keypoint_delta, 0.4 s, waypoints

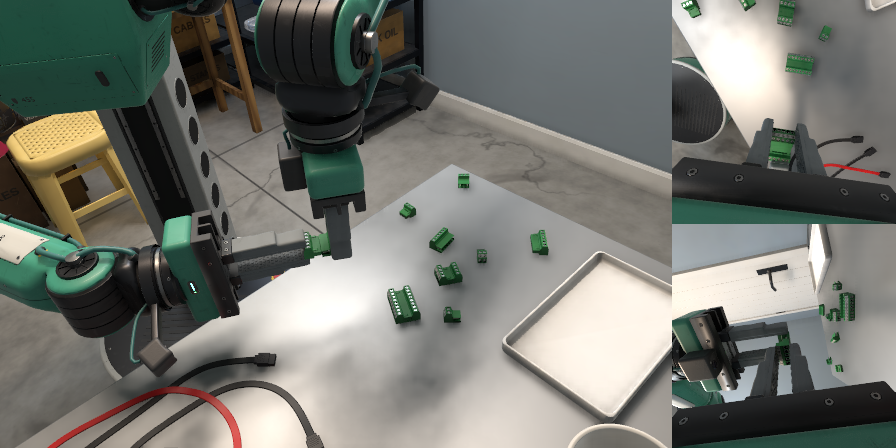R -85 359 390, 98 -1 17, 1 100 1, 14. L -40 354 399, -3 100 1, 14 1 -99, 25. Camera 473, -8 64 76, 99 12 0

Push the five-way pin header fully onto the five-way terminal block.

R500500500501514501500486501 L493504498485499523492500475
